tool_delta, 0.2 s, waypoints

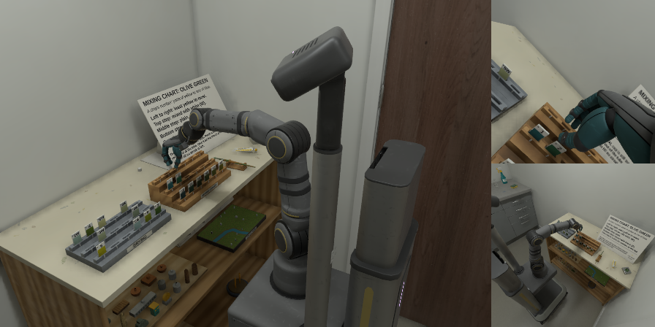R -256 595 1151, -12 99 5, -84 -13 52, 16, tips 12 25 105, 18 53 105, 3 54 105. Base. Camera 1535, -1 46 89, 100 3 0

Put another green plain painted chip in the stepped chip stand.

R559483509501499499499i500500500m500500500 B500500500
